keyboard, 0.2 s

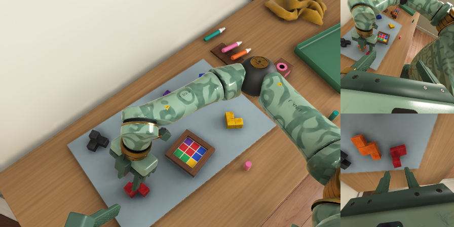R -118 744 253, -22 94 -26, 76 0 -65, 40. L -56 501 81, 51 67 54, 79 -11 -60, 110. Base. Camera 848, -1 86 52, 100 2 0

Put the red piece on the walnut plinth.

R> f25 s2
